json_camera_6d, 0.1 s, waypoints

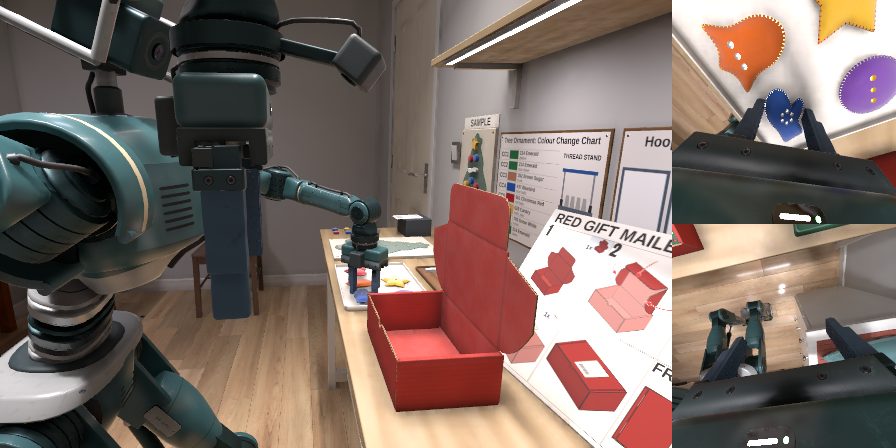R -67 28 273, 1 98 22, 13 21 -97, 110. L 71 172 966, 0 97 24, 81 14 -57, 53. Base. Camera 398, -1 -98 -22
{"right": {"position": [-0.067, 0.028, 0.273], "rotation": [0.991, -0.033, 0.127, 0.131, 0.215, -0.968], "gripper": 0.110}, "left": {"position": [0.071, 0.172, 0.966], "rotation": [0.584, -0.192, 0.788, 0.811, 0.138, -0.568], "gripper": 0.053}, "base": [0.000, 0.000, 0.000]}

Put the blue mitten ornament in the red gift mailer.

{"right": {"position": [-0.067, 0.029, 0.273], "rotation": [0.991, -0.034, 0.127, 0.131, 0.215, -0.968], "gripper": 0.110}, "left": {"position": [0.070, 0.125, 0.945], "rotation": [0.585, -0.187, 0.789, 0.811, 0.131, -0.570], "gripper": 0.045}, "base": [0.000, 0.001, -0.001]}
